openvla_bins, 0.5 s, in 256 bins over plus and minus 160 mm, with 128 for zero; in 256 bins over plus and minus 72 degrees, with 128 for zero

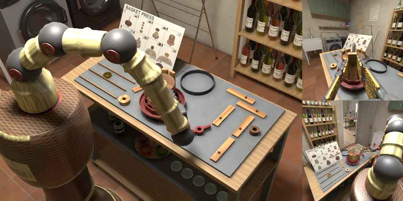R 62 -21 1557, -19 -53 83, 97 -25 7, 29. Base. Camera 1315, -7 -70 -71

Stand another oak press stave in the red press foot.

128 126 133 128 128 128 38 128 128 128
